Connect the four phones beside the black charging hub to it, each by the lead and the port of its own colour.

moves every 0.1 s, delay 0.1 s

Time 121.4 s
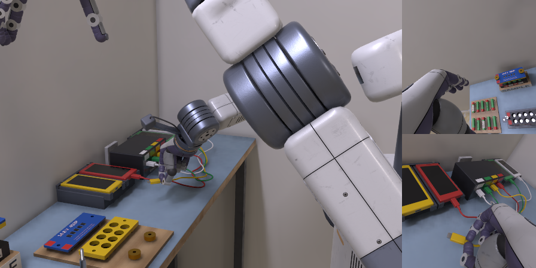C518 R476621521474597497482498598000t517537606i519552608m506544565r490542558l478541552e565565538 L451518411500600500600500502096t515512623i521394624m504394625r487393622l472396602e518526369

R486500492500519501500
R485501490500519501500
R485501491499519501500i501496498m500501499r500500499l500500499
R485502492499519502500t501505498i501495497r500500498
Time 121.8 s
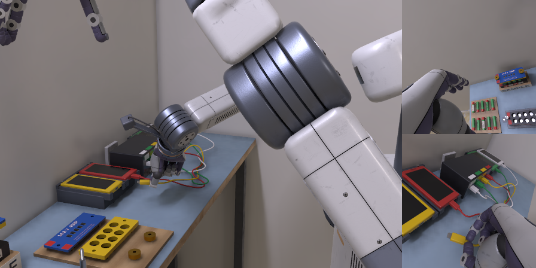C518 R470621519472596504509499600000t518537606i519552608m506544566r490542559l479541553e550557534 L451518411500600500600500502096t515512623i521394624m504394625r487393622l472396602e518526369

R485504494499519502500t501506497m500501498l500500498
R485508495499518501500t500504498i500496498
R484513498499517501500m501500500l501500500
R487513500499513501500i501497498m500500501r500500501
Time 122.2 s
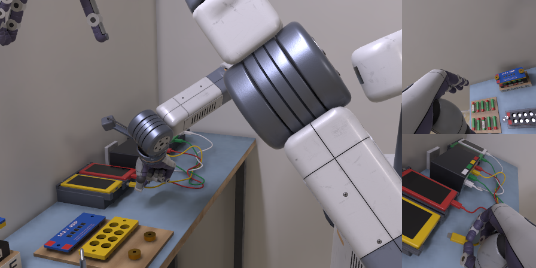C518 R464623516472596510535500594000t517537606i519552608m506545564r490542557l478541552e536550526 L451518411500600500600500502096t515512623i521394624m504394625r487393622l472396602e518526369

R493508501m500499502l500500501
Rl500500501
hold
hold
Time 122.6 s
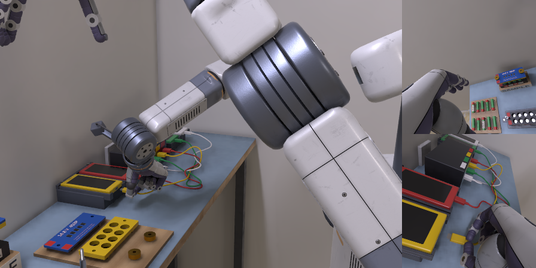C518 R461626517473595513545501589000t517537606i520552608m507544565r490542558l478541552e530549522 L451518411500600500600500502096t515512623i521394624m504394625r487393622l472396602e518526369

R497499501499503495500
R495497502497506490500
R494497502497505491500
R495498501
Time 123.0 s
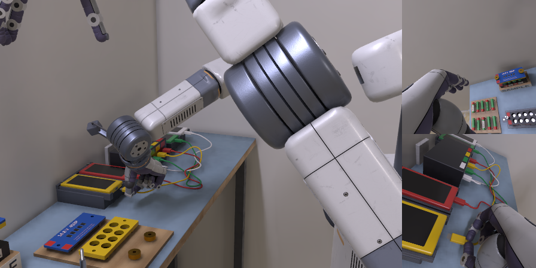C518 R461626517479597512549500587000t517537606i520552608m507544566r490542558l478541553e527549521 L451518411500600500600500502096t515512623i521394624m504394625r487393622l472396602e518526369

R496500501
R495500502
R495500502
R495500501
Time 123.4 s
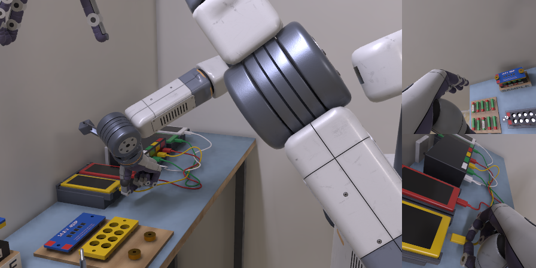C518 R459625518483598510550500586000t517537606i520552608m507544566r490542558l478541553e525549519 L451518411500600500600500502096t515512623i521394624m504394625r487393622l472396602e518526369

Ri500496498
Ri500495498
Rt502505498i501495497m500501499r500500499l500500499
Rt502506498i501494497m500501498r500501498
